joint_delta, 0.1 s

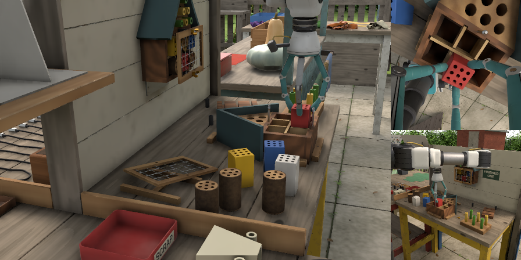R joints 89 70 -98 124 -95 85 -9, 359 -259 967, -2 -3 -100, -45 -89 3, 43, tips 0 -23 198, 27 15 199, -26 15 199. Torso joints 425. Base. Camera 738 821 1310, -9 -94 -34, -99 10 -2

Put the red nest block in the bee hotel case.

R493499497497492492499485t500504499i473494492m527495492 B500500500
